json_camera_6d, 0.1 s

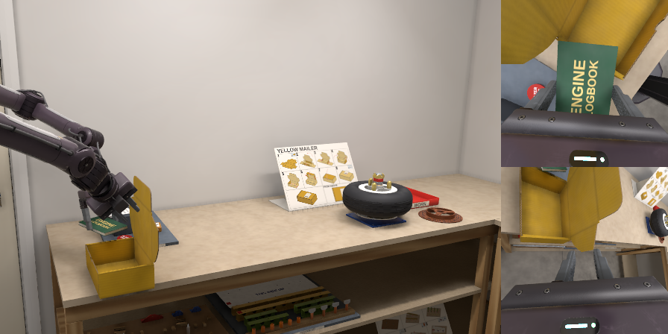R -318 119 1273, 23 50 83, 71 -67 21, 30. L -494 185 1622, 17 98 7, -61 17 -77, 92. Base. Camera 664, 1 -98 -22
{"right": {"position": [-0.318, 0.119, 1.273], "rotation": [-0.660, -0.545, 0.517, 0.714, -0.670, 0.205], "gripper": 0.030}, "left": {"position": [-0.494, 0.185, 1.622], "rotation": [0.770, -0.088, -0.632, -0.614, 0.167, -0.772], "gripper": 0.092}, "base": [0.000, 0.000, 0.000]}

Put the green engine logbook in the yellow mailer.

{"right": {"position": [-0.318, 0.119, 1.273], "rotation": [-0.661, -0.544, 0.517, 0.713, -0.670, 0.205], "gripper": 0.030}, "left": {"position": [-0.471, 0.197, 1.580], "rotation": [0.671, -0.085, -0.737, -0.723, 0.144, -0.675], "gripper": 0.086}, "base": [0.000, 0.000, 0.000]}
